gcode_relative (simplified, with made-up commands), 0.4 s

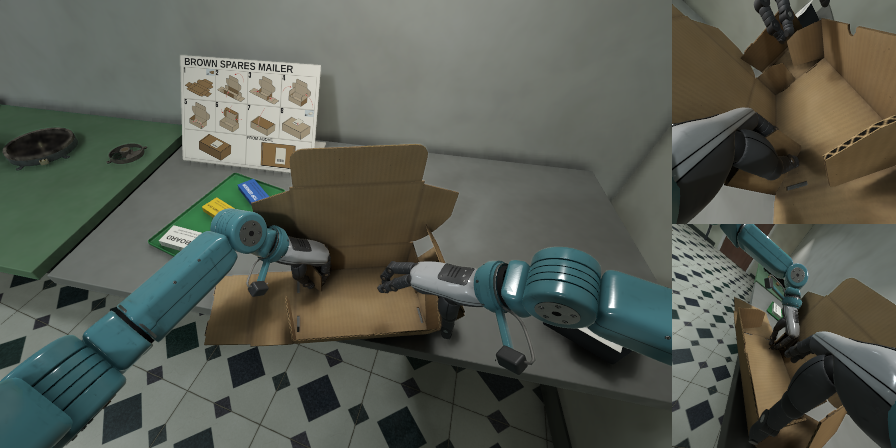R 426 -129 907, 13 16 -98, 60 77 20, 96, tips 16 -14 122, 21 107 124, 4 108 124. L 543 46 818, 5 -4 -100, -39 92 -5, 0, tips 19 -40 124, 22 -55 125, 5 -50 123. Base. Head 0 45. Camera 143 0 1379, 71 0 -70, 0 -100 0

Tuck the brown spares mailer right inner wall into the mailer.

T1 G91 G1 X-7.8 Y-6.1 Z20.0 A6.0 B-4.7 C-14.8 S96.0
